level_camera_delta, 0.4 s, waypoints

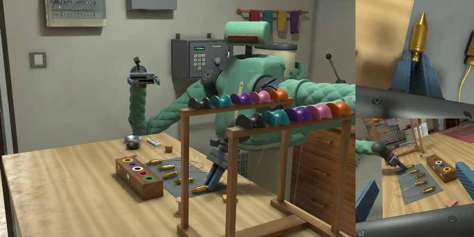R -146 258 1717, 23 7 -97, -97 0 -23, 110. L 104 520 1186, -48 84 -26, -48 0 88, 12. Camera 537, 0 24 97, 100 0 0

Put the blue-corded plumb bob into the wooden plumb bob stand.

R500500500500500500500 L501498501500500500499
